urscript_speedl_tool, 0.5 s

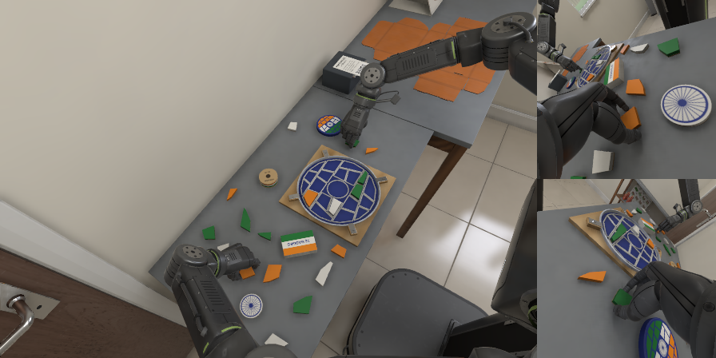R 200 745 618, 0 100 0, -57 0 -82, 15, tips 13 20 105, 12 58 105, 6 37 61, -8 34 54, -18 33 49. L -127 744 219, 0 100 0, -86 0 -51, 24, tips 12 -14 105, 12 -64 106, 6 -37 61, -8 -34 54, -18 -33 49. Base. Camera 757, -8 83 55, 100 9 0

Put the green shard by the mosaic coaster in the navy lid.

speedl(in_tool([0.023, 0.032, -0.075, 0.00, 0.01, 0.27]), a=5) # right
rq_move(215) # right
set_thumb([0.000, 0.000, 0.000]) # right
set_index([0.000, 0.000, 0.000]) # right
set_middle([0.000, 0.000, 0.000]) # right
set_ring([0.000, 0.000, 0.000]) # right
set_little([0.002, 0.000, -0.003]) # right
speedl(in_tool([0.000, 0.020, -0.074, -0.01, -0.05, -0.03]), a=5) # left
rq_move(172) # left
set_thumb([-0.001, 0.003, 0.000]) # left
set_index([0.001, -0.003, 0.000]) # left
set_middle([0.000, 0.000, 0.003]) # left
set_ring([0.000, 0.000, 0.000]) # left
set_little([0.000, 0.000, 0.000]) # left
set_base([0.000, 0.000, 0.000])
